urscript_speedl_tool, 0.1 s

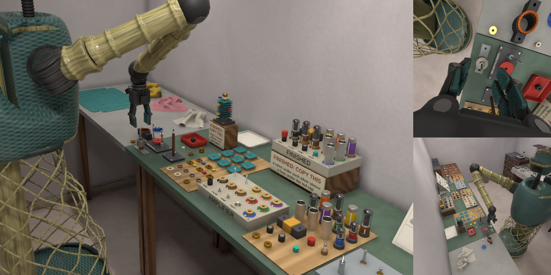R -278 675 1815, -1 100 0, 84 1 54, 54. Base. Camera 819, 1 38 92, 100 -2 0

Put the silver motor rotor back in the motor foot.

speedl(in_tool([-0.001, 0.000, 0.050, 0.00, 0.00, 0.00]), a=5)
rq_move(131)
set_base([0.000, 0.000, 0.00])
